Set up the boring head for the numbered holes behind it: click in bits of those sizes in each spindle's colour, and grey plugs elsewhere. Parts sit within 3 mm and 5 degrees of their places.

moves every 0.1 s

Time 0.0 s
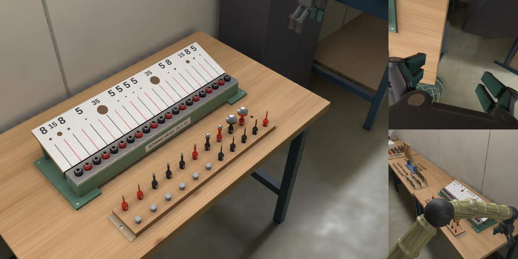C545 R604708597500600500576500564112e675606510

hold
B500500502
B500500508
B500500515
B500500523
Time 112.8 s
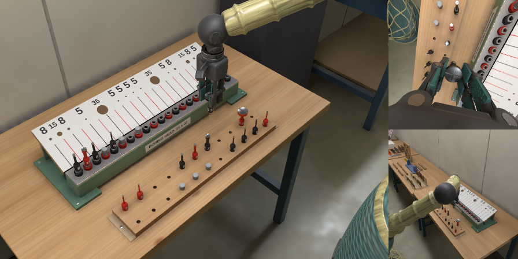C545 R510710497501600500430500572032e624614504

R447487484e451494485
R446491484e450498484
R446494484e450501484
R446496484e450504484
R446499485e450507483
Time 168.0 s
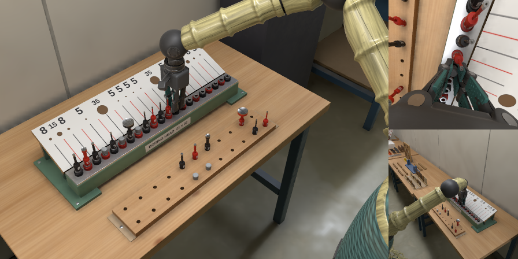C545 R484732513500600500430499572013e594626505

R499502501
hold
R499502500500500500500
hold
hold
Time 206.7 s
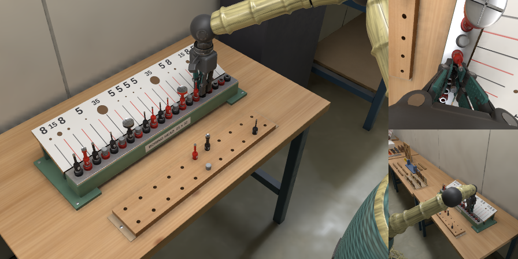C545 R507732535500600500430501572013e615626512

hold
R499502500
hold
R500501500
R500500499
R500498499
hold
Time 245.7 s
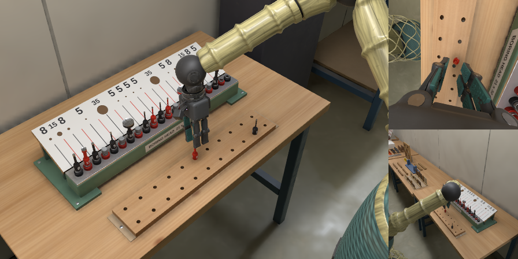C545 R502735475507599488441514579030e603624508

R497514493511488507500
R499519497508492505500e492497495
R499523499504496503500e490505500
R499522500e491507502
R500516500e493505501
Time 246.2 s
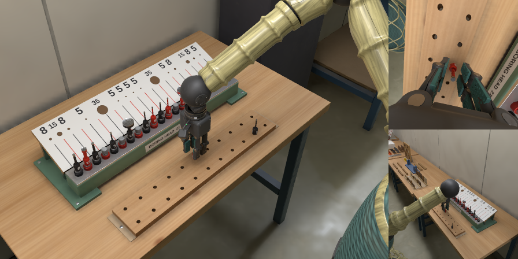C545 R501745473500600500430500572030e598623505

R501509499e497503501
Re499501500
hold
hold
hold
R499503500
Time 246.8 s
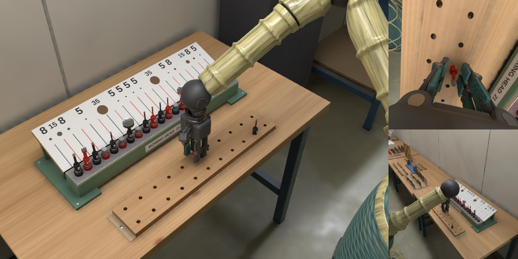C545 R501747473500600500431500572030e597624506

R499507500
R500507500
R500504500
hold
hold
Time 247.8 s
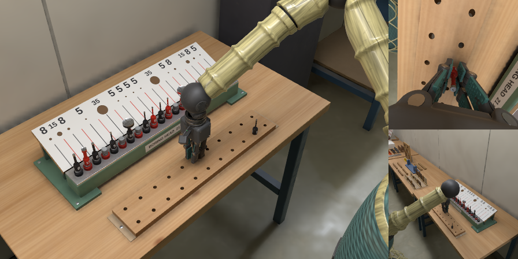C545 R501750473500600500431500572013e596625506

R500492500
R500484500
R500474500e512492499
R501468503e516491500
R505466515e523492503
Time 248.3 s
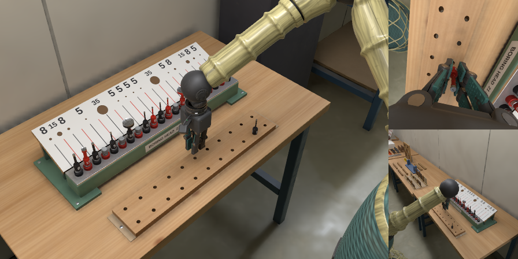C545 R501738475500600500430500572013e601622505

R509467528e530495507
R512469537e533499509
R514471542e534501509
R514474544e532503509
R514476545e530505509
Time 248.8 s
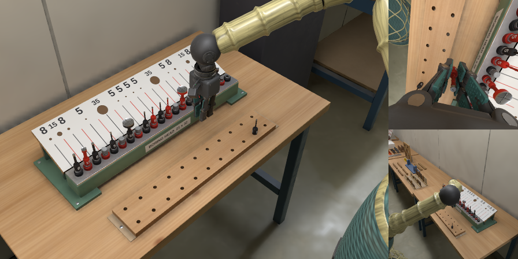C545 R508722496500600499430500572013e619621510

R515478546e527505508
R515479547e525506507
R515480547e523506506
R515482548e520507505
R515484548e518507505
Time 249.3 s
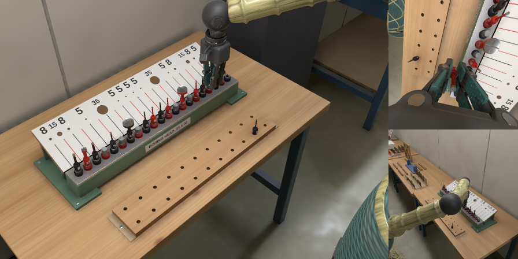C545 R516712522500600499430500572013e633625514

R515486549e515508506
R515489549e513509506
R515493549e510509505
R513500544e507510505
R510509537e503511506
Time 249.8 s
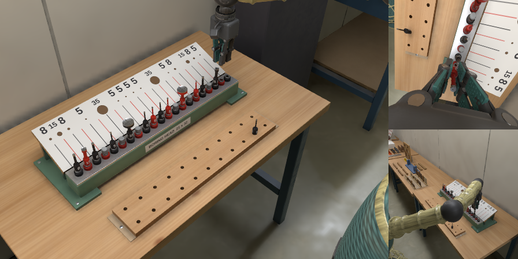C545 R524708547500600499430500572013e639631517

R506521523e500512506
R502531510e497512506
R499534502e496511506
R498531498501500500500e495510505
R498523498
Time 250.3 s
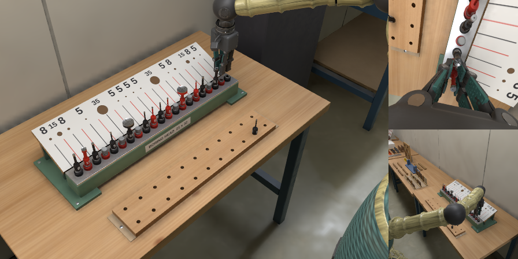C545 R525724552500600500431500572013e638637520

R499514498
R500505498
hold
R500499499
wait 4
R499499499
hold
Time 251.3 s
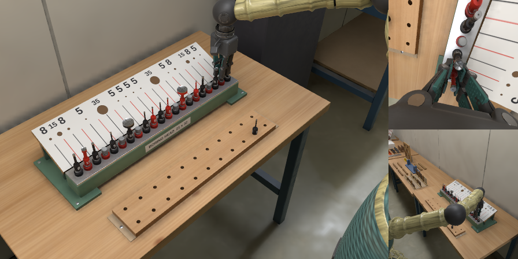C545 R525727551500600500430500572013e637638521

hold
hold
R500500499
R500503499
R500505500
R500506500
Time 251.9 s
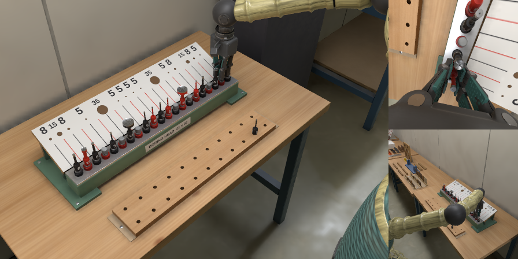C545 R525729552500600500431500572013e637638521

R499505500
R500506499
R500506498
R500506499
R500506499
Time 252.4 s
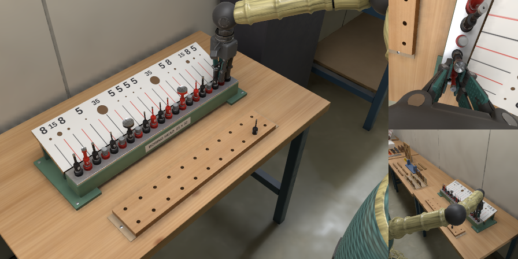C545 R525731552500600501430500572013e636639521

R500508499
R499509499
R499510499
R500511499
R500513499
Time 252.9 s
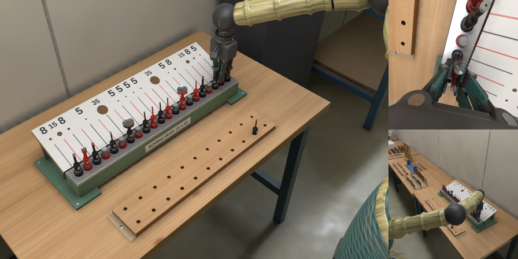C545 R525732552500600501430499572013e636639521

R500515499
R500518499
R500520499
R499501500
hold
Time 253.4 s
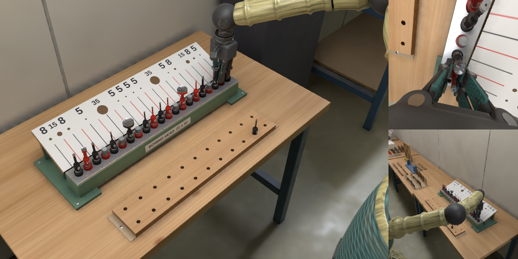C545 R525732552501600500430500572013e636639521

hold
hold
hold
hold
R499500498
R499498498
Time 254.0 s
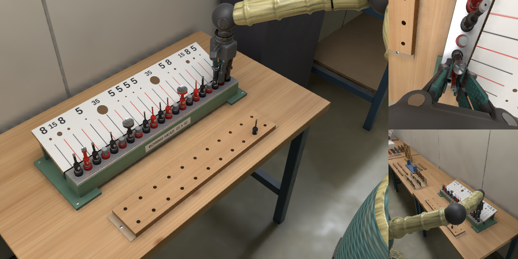C545 R525732552500600501430500572013e635638521

hold
hold
R500499499500500500500
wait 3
R500499499500500500517
hold
hold
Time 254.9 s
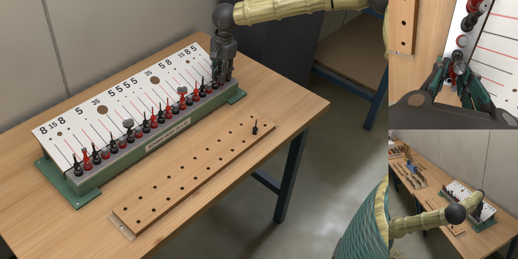C545 R525732552501600501430500572031e636638521

hold
R500497499
R500489499
R499478499
R499465499
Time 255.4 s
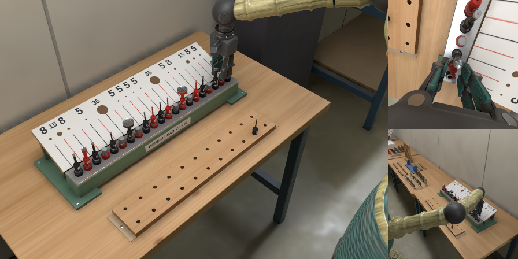C545 R525725552500600501431500572030e636636520

R500458498e507488494
R501459498e507490495
R503466494
R508475483499500500500
R515484470
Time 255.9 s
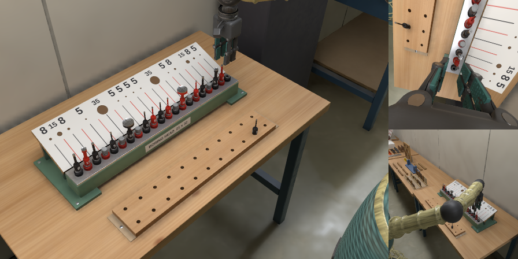C545 R527708547500600500430500572030e641630517

R521493460500500500500
R523500455e531499497
R523506453e530504499
R524512454
R523515455
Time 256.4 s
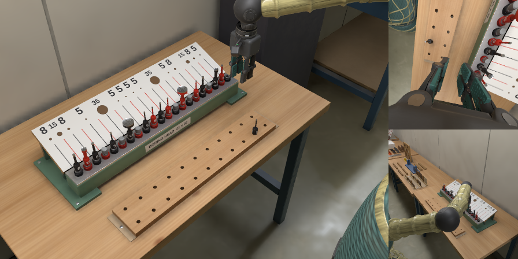C545 R540710523500600501431499572030e657630515

R522518456
R522523457e518510502
R520529461
R517536468
R512541476
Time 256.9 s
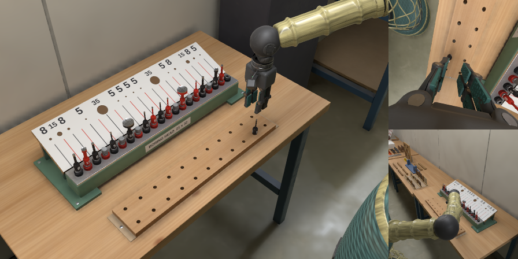C545 R550726503500600501431499572030e665634516

R506545487e494514508
R502545496e490515509
R500540499e489512508
R500530499
R500519499
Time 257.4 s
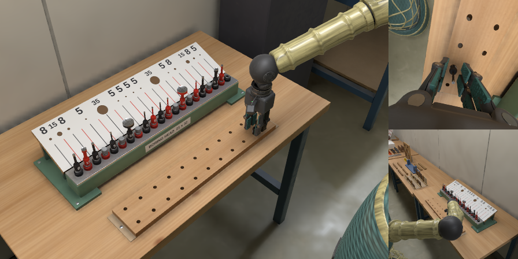C545 R552746501501600500431500572030e660640519

R500510500
R500504500
hold
hold
R500501500
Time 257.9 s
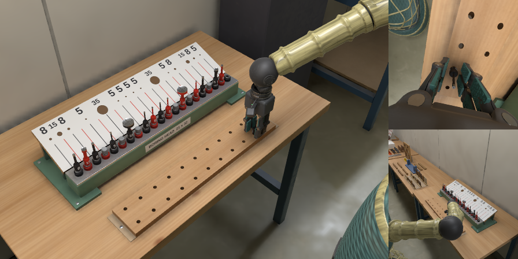C545 R552748501500600500431500572030e659640520

R500504501
R500504501
R499503500
hold
R500500499500500500470
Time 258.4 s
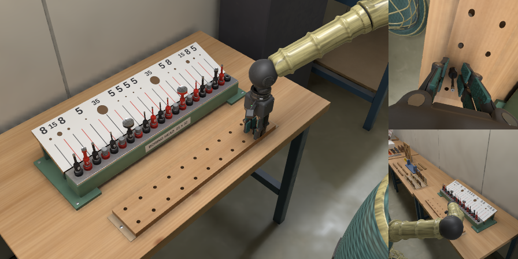C545 R551750501500600500431500572030e659641520

hold
hold
hold
R500495499
R500488499
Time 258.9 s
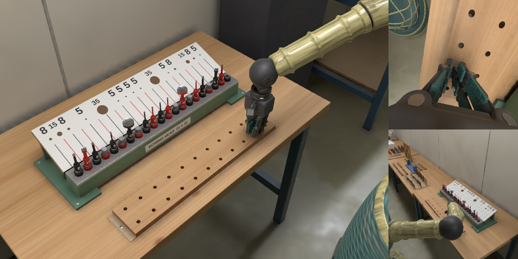C545 R552749501500600500431500572013e659640520

R499478500e508496497
R499469502e511495496
R496464510e510494495
R492462522e506493495
R488464533e501494497
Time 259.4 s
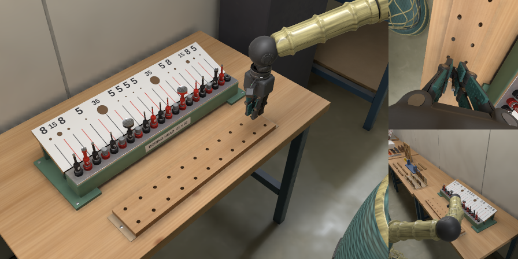C545 R549731508500600500431500572013e664638518

R486468539
R485472542
R484474544
R484476545
R484478546e484496501
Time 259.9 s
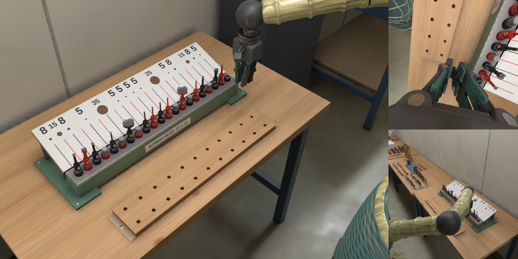C545 R541716532500600499431501572013e659634517

R484480547e481498502
R483483548e477498502
R483489544e476499502
R485496538
R489507528
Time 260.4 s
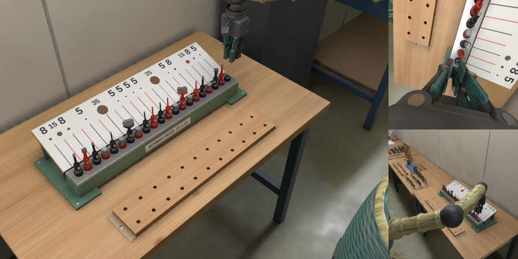C545 R532711555500600499431501572013e647633518

R493519515
R496528504
R498532499
R499529498e498511505
R499520498e500509504
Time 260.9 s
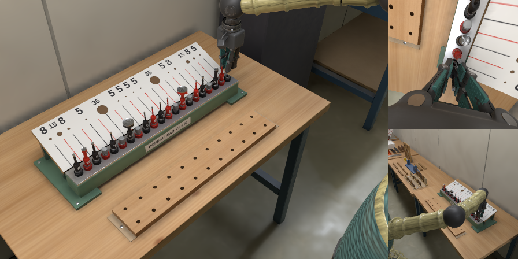C545 R531725557500600500430500572013e642637520

R500510499
R500502498
hold
hold
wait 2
R499501500
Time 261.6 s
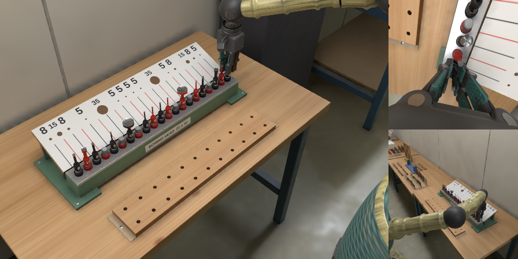C545 R531727557500600500431500572013e642638521

R499504500
R499505500
R500505500
R500505499
R500506499
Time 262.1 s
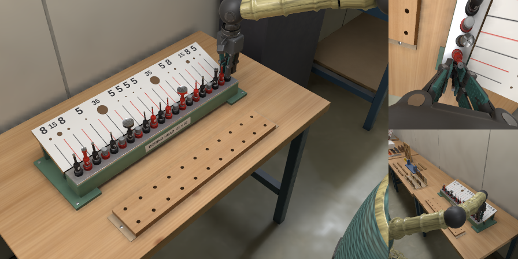C545 R530730557500600500431500572013e641639521

R500506499
R500506499
R500507499
R500508499
R500510499
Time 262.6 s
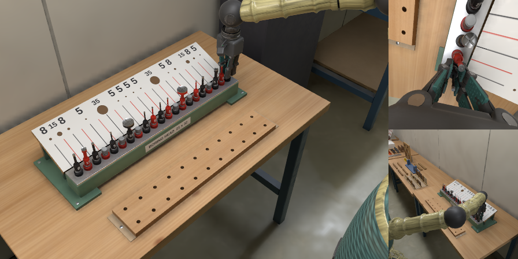C545 R530732557500600500431500572013e640640521

R500510499
R500512499
R500514499
R500517500
R500519500
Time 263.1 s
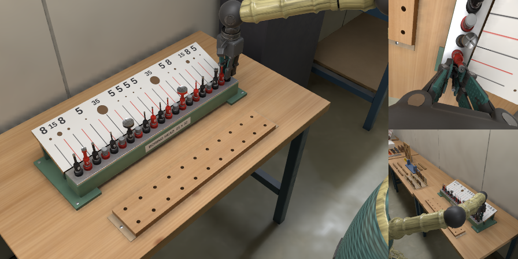C545 R530732557500600501431499572013e640640522

R499501501500500500500
R499501500
hold
hold
hold
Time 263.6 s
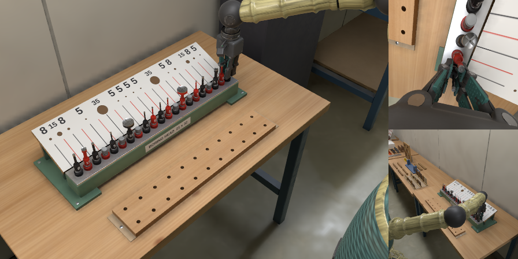C545 R530732557501600501430500572013e640639521

hold
R500500499
R500498499
hold
hold
R499498499500500500517
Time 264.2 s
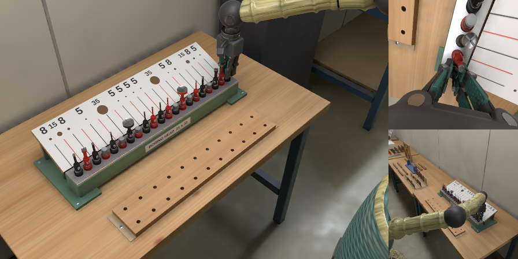C545 R530732557500600501430500572013e640639521

hold
hold
hold
R500495499
R500487499
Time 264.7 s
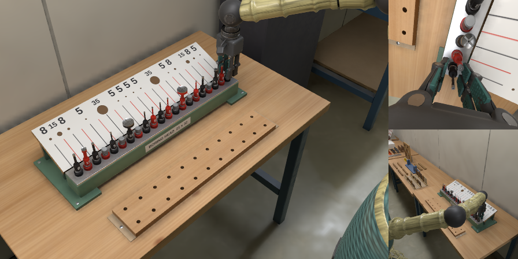C545 R530730557500600501430500572030e640638521

R500473499
R500458499e506489495
R502448497500500500540e510487493
R507446492499500500540e515484491
R513448486500500500540e519484491
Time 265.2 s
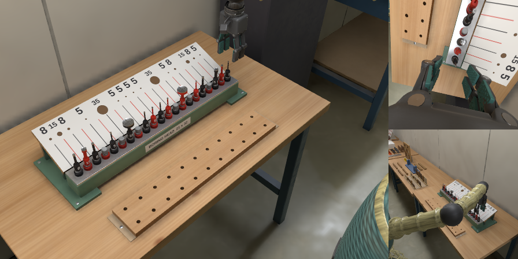C545 R532706555500600500431500572069e645632518

R518451480500500500540e525485490
R520458478500500499530e525489491
R518465480
R512473486
R507482492
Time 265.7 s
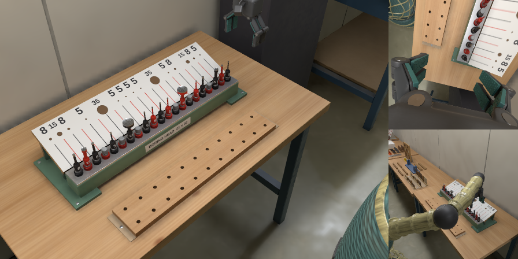C545 R541687546500600501431499572105e657626513

R503490496
hold
hold
hold
hold
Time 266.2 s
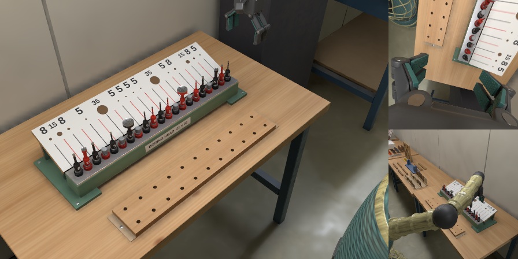C545 R542686546500600500431500572105e658625512

hold
hold
hold
R500499499
hold
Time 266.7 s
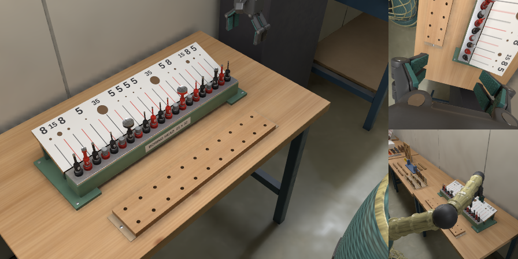C545 R542685546500600500431500572105e658625512

done
